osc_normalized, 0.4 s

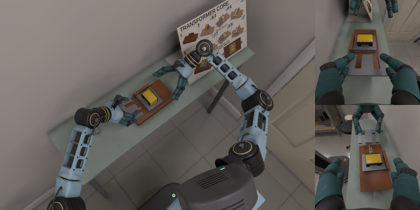R 493 -273 138, 7 76 -64, 100 -8 0, 112, tips 19 -66 131, 19 66 131, -19 66 131, -19 -66 131. L 513 -90 110, -1 -76 -65, -100 1 1, 54, tips 19 35 131, 19 -35 131, -19 -52 130, -19 52 130. Base. Camera 141 153 1075, 29 -32 -90, -64 -77 7

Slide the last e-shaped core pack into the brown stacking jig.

[0.000, 0.000, 0.000, 0.000, 0.000, 0.000, -1.00, 0.000, 0.000, 0.000, 0.000, 0.000, 0.000, 0.000, 0.000, 0.000, 0.000, 0.000, 0.000, 0.034, -0.168, -0.053, 0.002, -0.003, 0.020, 0.03, 0.000, 0.000, 0.000, 0.000, 0.000, 0.000, 0.000, 0.000, 0.000, 0.000, 0.000, 0.000, 0.000, 0.000, 0.000]
